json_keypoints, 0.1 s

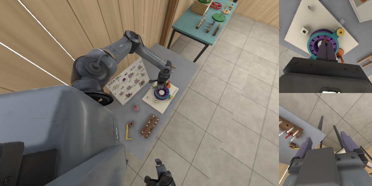R 254 -196 220, 0 0 -100, 0 -100 0, 94. L 413 401 144, 0 1 -100, 29 96 1, 5. Base. Head 80 68. Camera 170 56 955, 6 37 -93, 98 -17 0
{"right": {"points": [253.7, -196.5, 340.0, 253.7, -139.5, 220.0, 253.7, -253.5, 220.0]}, "left": {"points": [412.6, 400.0, 264.2, 416.3, 412.9, 144.3, 408.9, 388.6, 144.2]}, "base": [0.0, 0.0, 0.000], "head": [1.397, 1.188]}

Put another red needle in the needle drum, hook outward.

{"right": {"points": [253.7, -196.7, 340.1, 253.7, -139.7, 220.1, 253.7, -253.7, 220.1]}, "left": {"points": [411.7, 398.8, 256.2, 414.4, 409.6, 136.3, 408.4, 390.1, 136.2]}, "base": [-0.1, 0.0, 0.000], "head": [1.396, 1.188]}
